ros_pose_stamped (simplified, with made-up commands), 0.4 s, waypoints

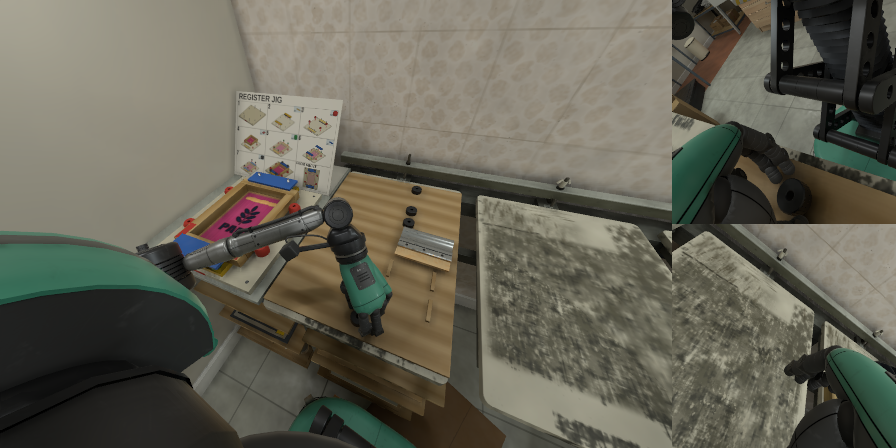R 443 -333 955, 2 -2 -100, 100 -1 2, 96, tips 15 -12 123, 21 106 124, 4 106 125, -13 107 122, -28 104 102. L 298 144 828, -1 0 -100, 55 84 -1, 38, tips 15 -20 124, 24 -73 125, 6 -73 125, -10 -40 66, -21 -39 60. Base. Head 30 38. Camera 120 71 1285, 60 38 -71, 50 -87 -5
right_pose: {position: {x: 0.4426, y: -0.3333, z: 0.9549}, orientation: {x: 0.712, y: 0.702, z: 0.001, w: 0.015}}
right_gripper: {position: 0.0960}
right_thumb: {thumb_x: 0.0150, thumb_y: -0.0121, thumb_z: 0.1231}
right_index: {index_x: 0.0211, index_y: 0.1057, index_z: 0.1242}
right_middle: {middle_x: 0.0040, middle_y: 0.1063, middle_z: 0.1253}
right_ring: {ring_x: -0.0125, ring_y: 0.1067, ring_z: 0.1216}
right_little: {little_x: -0.0281, little_y: 0.1044, little_z: 0.1022}
left_pose: {position: {x: 0.2976, y: 0.1439, z: 0.8275}, orientation: {x: -0.287, y: -0.958, z: 0.002, w: 0.002}}
left_gripper: {position: 0.0380}
left_thumb: {thumb_x: 0.0151, thumb_y: -0.0202, thumb_z: 0.1243}
left_index: {index_x: 0.0235, index_y: -0.0733, index_z: 0.1253}
left_middle: {middle_x: 0.0059, middle_y: -0.0731, middle_z: 0.1249}
left_ring: {ring_x: -0.0101, ring_y: -0.0402, ring_z: 0.0662}
left_little: {little_x: -0.0212, little_y: -0.0392, little_z: 0.0596}
base: {forward: 0.0000, left: 0.0000, turn_left: 0.000}
head: {pan: 0.524, tilt: 0.663}

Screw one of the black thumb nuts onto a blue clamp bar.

right_pose: {position: {x: 0.4427, y: -0.3331, z: 0.9550}, orientation: {x: 0.712, y: 0.702, z: 0.001, w: 0.015}}
right_thumb: {thumb_x: 0.0149, thumb_y: -0.0120, thumb_z: 0.1231}
left_pose: {position: {x: 0.2981, y: 0.1438, z: 0.8225}, orientation: {x: -0.287, y: -0.958, z: 0.002, w: 0.002}}
left_gripper: {position: 0.0382}
left_thumb: {thumb_x: 0.0152, thumb_y: -0.0200, thumb_z: 0.1243}
left_index: {index_x: 0.0235, index_y: -0.0734, index_z: 0.1253}
left_middle: {middle_x: 0.0058, middle_y: -0.0728, middle_z: 0.1252}
left_ring: {ring_x: -0.0101, ring_y: -0.0402, ring_z: 0.0668}
left_little: {little_x: -0.0205, little_y: -0.0392, little_z: 0.0595}
base: {forward: -0.0001, left: -0.0001, turn_left: 0.000}
head: {pan: 0.525, tilt: 0.663}
